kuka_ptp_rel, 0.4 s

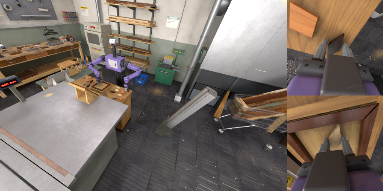R joints 74 25 97 94 39 111 -58, 487 -45 43, 0 0 -100, -100 0 0, 38. L joints 140 101 28 118 -72 -101 -25, 381 435 24, 0 0 -100, -98 -20 0, 49. Torso joints 741. Base. Camera 1637 1173 1115, -73 -24 -64, -39 92 10

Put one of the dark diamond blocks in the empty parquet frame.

R: GRIP(52.1)
L: PTP_REL {A1 0.00, A2 -0.03, A3 -0.04, A4 -0.04, A5 0.00, A6 0.05, A7 -0.03}
L: GRIP(27.5)
